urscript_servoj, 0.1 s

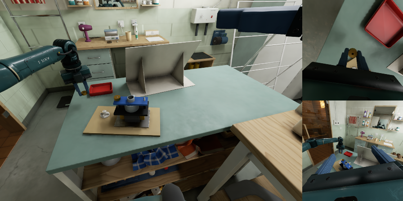R joints 69 31 -7 138 -107 84 13, 361 -93 438, 63 78 -7, 75 -58 32, 110. L joints 91 48 -88 58 -91 92 55, 574 411 83, 1 0 -100, 70 -71 1, 25. Torso joints 357. Base. Camera 115 12 437, 77 11 -62, 14 -99 0
servoj([1.1963, 0.5368, -0.1297, 2.4080, -1.8753, 1.4699, 0.2280]) # right
rq_move(0) # right
servoj([1.5921, 0.8323, -1.5387, 1.0089, -1.5825, 1.6097, 0.9516]) # left
rq_move(197) # left
set_torso([0.357])
set_base([0.000, 0.000, 0.0000])

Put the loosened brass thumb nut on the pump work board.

servoj([1.1990, 0.5366, -0.1300, 2.4060, -1.8744, 1.4704, 0.2283]) # right
servoj([1.5459, 0.8317, -1.5925, 1.0073, -1.5614, 1.5191, 0.8896]) # left
rq_move(255) # left
set_torso([0.356])
set_base([0.000, 0.000, 0.0001])
